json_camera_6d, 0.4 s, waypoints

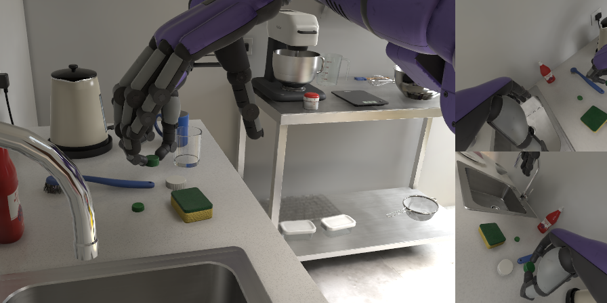R -189 24 1094, -8 93 35, -62 23 -75, 14, tips 29 53 196, 30 111 198, 11 76 115, -17 71 103, -38 72 93. L -52 -35 712, -4 93 37, 96 -7 27, 168, tips 26 19 216, 37 -182 218, 7 -183 219, -22 -184 213, -49 -181 180. Camera 491, 4 -93 -38
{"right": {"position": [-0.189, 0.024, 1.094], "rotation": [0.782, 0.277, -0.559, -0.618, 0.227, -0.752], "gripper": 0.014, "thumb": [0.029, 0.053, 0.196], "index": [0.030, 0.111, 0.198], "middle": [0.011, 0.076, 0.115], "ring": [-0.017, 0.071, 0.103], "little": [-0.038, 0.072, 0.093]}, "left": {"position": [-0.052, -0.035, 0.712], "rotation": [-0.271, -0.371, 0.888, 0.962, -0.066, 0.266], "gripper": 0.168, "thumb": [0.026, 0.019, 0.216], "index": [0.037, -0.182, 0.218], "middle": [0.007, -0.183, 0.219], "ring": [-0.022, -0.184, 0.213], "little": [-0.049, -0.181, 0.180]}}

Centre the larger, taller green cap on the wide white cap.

{"right": {"position": [-0.132, 0.045, 1.078], "rotation": [0.822, 0.251, -0.511, -0.565, 0.254, -0.785], "gripper": 0.000, "thumb": [0.029, 0.057, 0.195], "index": [0.031, 0.108, 0.197], "middle": [0.011, 0.077, 0.113], "ring": [-0.018, 0.074, 0.100], "little": [-0.037, 0.072, 0.092]}, "left": {"position": [-0.053, -0.034, 0.712], "rotation": [-0.271, -0.372, 0.888, 0.961, -0.063, 0.268], "gripper": 0.168, "thumb": [0.026, 0.019, 0.216], "index": [0.037, -0.182, 0.218], "middle": [0.007, -0.183, 0.219], "ring": [-0.022, -0.184, 0.213], "little": [-0.049, -0.181, 0.180]}}
